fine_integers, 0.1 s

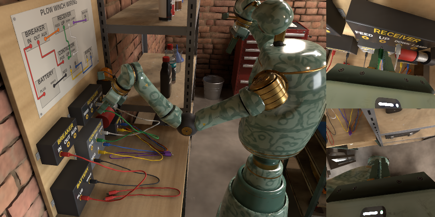R 264 -105 418, 32 12 -94, 35 -94 0, 6. L 648 402 278, 62 16 -76, 26 -97 0, 14. Base. Camera 64 1118 794, 35 -79 -50, -92 -40 0
26404,-10502,41805,-29863,-5329,-5305,610,64835,40199,27820,-28459,-3692,-10427,1365,0,0,0

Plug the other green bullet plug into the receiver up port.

26395,-10493,41804,-29863,-5331,-5308,805,65241,40351,27849,-28290,-3781,-10630,27,16,4,-3
